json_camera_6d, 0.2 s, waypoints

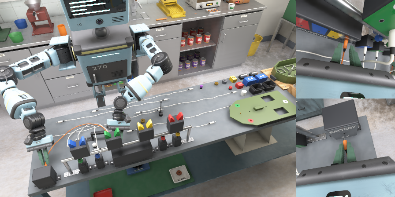R -501 310 994, 19 97 12, -96 21 -20, 9. L -161 229 1045, -9 100 1, -90 -7 -43, 21. Base. Camera 952, -3 -72 -69
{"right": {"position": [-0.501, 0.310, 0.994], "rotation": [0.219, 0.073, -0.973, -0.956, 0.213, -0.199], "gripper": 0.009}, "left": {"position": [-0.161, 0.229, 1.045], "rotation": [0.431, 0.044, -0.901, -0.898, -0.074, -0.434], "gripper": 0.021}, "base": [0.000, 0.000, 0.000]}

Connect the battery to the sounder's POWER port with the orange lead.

{"right": {"position": [-0.501, 0.315, 0.988], "rotation": [0.219, 0.072, -0.973, -0.956, 0.213, -0.200], "gripper": 0.000}, "left": {"position": [-0.159, 0.185, 1.049], "rotation": [0.432, 0.047, -0.900, -0.898, -0.073, -0.435], "gripper": 0.021}, "base": [0.000, 0.000, 0.000]}
